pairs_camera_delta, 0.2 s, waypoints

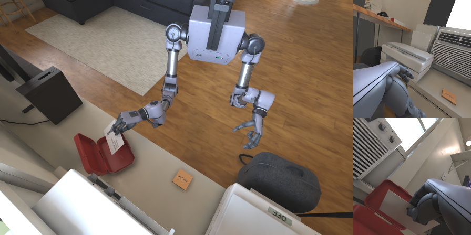R -288 74 856, -71 67 21, -45 -20 -87, 0, tips 15 42 123, 21 51 125, 5 52 124, -12 43 55, -28 40 51. L 306 99 837, -74 58 33, -34 -75 57, 82, tips 14 2 125, 25 -95 126, 5 -95 126, -11 -40 66, -27 -37 60. Base. Camera 898, 3 -55 -84

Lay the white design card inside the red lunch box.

R: position x=+0 y=+6 z=-4 rotation rx=-0.3 ry=-0.2 rz=-1.0 thumb thumb_x=+7 thumb_y=+34 thumb_z=-20 index index_x=-2 index_y=-26 index_z=-15 middle middle_x=+0 middle_y=-16 middle_z=-10 ring ring_x=+0 ring_y=-1 ring_z=+1 little little_x=+0 little_y=+0 little_z=+0 | L: position x=+1 y=+0 z=+0 grip=-1 thumb thumb_x=+0 thumb_y=+0 thumb_z=+0 index index_x=+0 index_y=+0 index_z=+0 middle middle_x=+0 middle_y=+1 middle_z=+0 ring ring_x=+0 ring_y=+0 ring_z=+1 little little_x=+0 little_y=+0 little_z=+0 | base forward=+0 left=+0 turn_left=+0.0
